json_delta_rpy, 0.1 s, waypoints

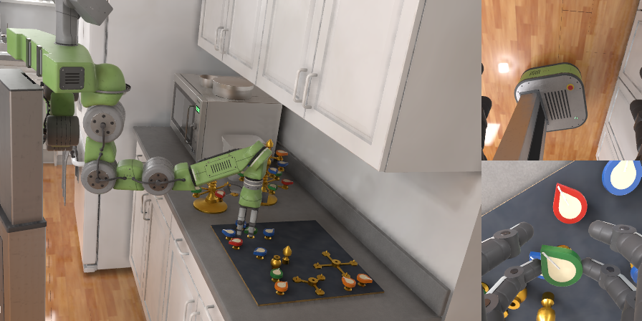R 491 -403 90, 0 -1 -100, 67 74 -1, 46, tips 18 -31 147, 18 31 147, -18 24 146, -18 -24 146. L 164 532 34, 0 0 -100, 98 -21 0, 126, tips 18 74 147, 18 -74 147, -18 -74 147, -18 74 147. Base. Camera -496 -1610 893, 57 74 -35, 81 -57 13

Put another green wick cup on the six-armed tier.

{"right": {"position": {"x": 42.0, "y": 71.2, "z": 8.0}, "rotation": {"roll": 0.4, "pitch": -0.1, "yaw": 37.3}, "thumb": {"thumb_x": 0.0, "thumb_y": 0.5, "thumb_z": -0.1}, "index": {"index_x": 0.0, "index_y": 0.1, "index_z": 0.2}, "middle": {"middle_x": 0.0, "middle_y": -16.8, "middle_z": -5.9}, "ring": {"ring_x": 0.0, "ring_y": 16.8, "ring_z": -5.9}}, "left": {"position": {"x": -0.2, "y": 0.2, "z": 0.9}, "rotation": {"roll": 0.0, "pitch": 0.2, "yaw": -0.1}}, "base": {"forward": -0.3, "left": 0.0, "turn_left": 0.0}}
